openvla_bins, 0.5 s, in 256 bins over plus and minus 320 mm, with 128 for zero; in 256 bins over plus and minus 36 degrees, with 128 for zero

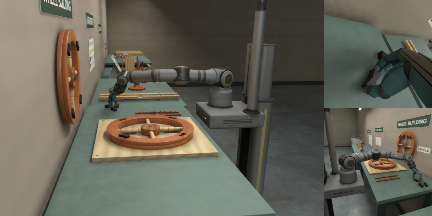R -284 -4 1734, -2 97 26, -59 -22 77, 34, tips 12 15 104, 18 61 105, 4 62 105. Base. Camera 463, 1 -97 -26

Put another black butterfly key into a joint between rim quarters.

137 108 114 129 123 123 59 128 128 128 128 128 128 128 128 128 128 128 128
